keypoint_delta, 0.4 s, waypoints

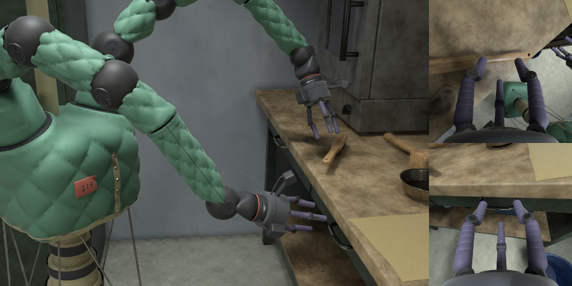R 239 567 1026, 90 31 29, 40 -39 -83, 54. L 335 454 1337, 28 83 -49, -6 -49 -87, 57. Camera 1344, 0 34 94, 100 0 0

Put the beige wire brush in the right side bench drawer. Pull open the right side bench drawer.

R515549538499516489498512490 L500500500501501500501501500
